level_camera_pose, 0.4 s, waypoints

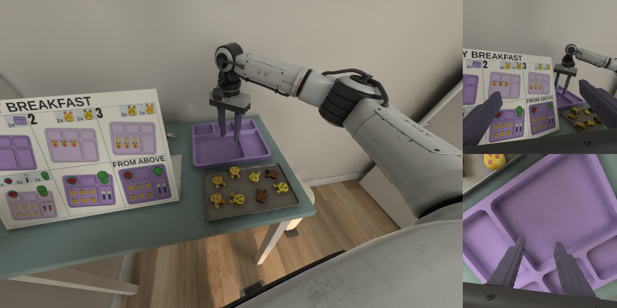R -6 366 470, 0 100 0, -87 0 49, 48. L -367 159 54, 41 6 91, 86 -34 -37, 128. Base. Head -20 45. Camera 1263, 0 71 71, 100 0 0
R498592367500600500413500549048 L408540264541506591586466463128 B500500500 E500500

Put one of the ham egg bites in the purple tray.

R499592367500600500477500597048 L408540264542506591586466462128
